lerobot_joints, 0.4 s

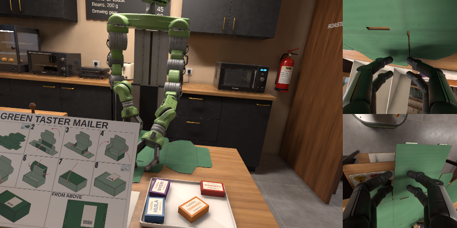R joints -24 -40 61 77 41 -98 -38, 395 -5 794, 18 29 -94, -6 96 29, 31, tips 19 -23 147, 18 23 146, -18 23 146, -18 -24 147. L joints -2 37 -6 55 36 -49 -93, 774 107 811, 69 -29 -67, 21 96 -20, 28, tips 19 21 146, 18 -23 147, -18 -23 147, -18 23 147. Torso joints 708. Base. Camera 1498 234 1243, -96 -3 -28, -5 100 8
{"right_j1.pos": -24.0, "right_j2.pos": -39.6, "right_j3.pos": 61.0, "right_j4.pos": 77.0, "right_j5.pos": 41.1, "right_j6.pos": -98.1, "right_j7.pos": -37.8, "right_grip.pos": 24, "right_thumb_x.pos": 18.8, "right_thumb_y.pos": -23.5, "right_thumb_z.pos": 146.5, "right_index_x.pos": 18.4, "right_index_y.pos": 23.2, "right_index_z.pos": 146.4, "right_middle_x.pos": -18.4, "right_middle_y.pos": 23.1, "right_middle_z.pos": 146.4, "right_ring_x.pos": -18.4, "right_ring_y.pos": -24.1, "right_ring_z.pos": 146.8, "left_j1.pos": -2.0, "left_j2.pos": 36.8, "left_j3.pos": -5.5, "left_j4.pos": 54.9, "left_j5.pos": 36.0, "left_j6.pos": -49.0, "left_j7.pos": -93.4, "left_grip.pos": 22, "left_thumb_x.pos": 18.7, "left_thumb_y.pos": 20.9, "left_thumb_z.pos": 146.3, "left_index_x.pos": 18.4, "left_index_y.pos": -22.9, "left_index_z.pos": 146.7, "left_middle_x.pos": -18.4, "left_middle_y.pos": -22.9, "left_middle_z.pos": 146.7, "left_ring_x.pos": -18.4, "left_ring_y.pos": 22.9, "left_ring_z.pos": 146.7, "t1.pos": 708.2, "forward.pos": 0.0, "left.pos": 0.0, "turn_left.pos": 0.0}

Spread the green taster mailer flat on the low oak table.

{"right_j1.pos": -22.7, "right_j2.pos": -40.8, "right_j3.pos": 66.1, "right_j4.pos": 78.1, "right_j5.pos": 44.9, "right_j6.pos": -104.7, "right_j7.pos": -35.0, "right_grip.pos": 24, "right_thumb_x.pos": 18.8, "right_thumb_y.pos": -20.9, "right_thumb_z.pos": 146.5, "right_index_x.pos": 18.4, "right_index_y.pos": 20.5, "right_index_z.pos": 146.4, "right_middle_x.pos": -18.4, "right_middle_y.pos": 21.5, "right_middle_z.pos": 146.4, "right_ring_x.pos": -18.4, "right_ring_y.pos": -22.8, "right_ring_z.pos": 146.8, "left_j1.pos": -1.7, "left_j2.pos": 36.4, "left_j3.pos": -2.7, "left_j4.pos": 58.1, "left_j5.pos": 36.3, "left_j6.pos": -55.6, "left_j7.pos": -88.8, "left_grip.pos": 35, "left_thumb_x.pos": 19.3, "left_thumb_y.pos": 34.2, "left_thumb_z.pos": 147.6, "left_index_x.pos": 18.4, "left_index_y.pos": -25.9, "left_index_z.pos": 146.7, "left_middle_x.pos": -18.4, "left_middle_y.pos": -25.9, "left_middle_z.pos": 146.7, "left_ring_x.pos": -18.4, "left_ring_y.pos": 25.9, "left_ring_z.pos": 146.7, "t1.pos": 708.0, "forward.pos": 0.2, "left.pos": -0.1, "turn_left.pos": 0.0}
